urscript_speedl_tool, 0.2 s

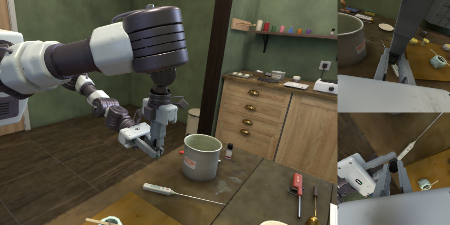R -9 332 628, 1 100 0, 66 0 -75, 19. L 1 359 619, 73 23 -65, -67 0 -75, 21. Camera 467, 3 33 94, 100 -8 0

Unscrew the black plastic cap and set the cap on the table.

speedl(in_tool([0.002, 0.002, 0.000, 0.00, 0.00, -2.03]), a=5) # right
rq_move(254) # right
speedl(in_tool([0.000, 0.000, 0.000, 0.00, 0.00, 0.00]), a=5) # left
rq_move(255) # left
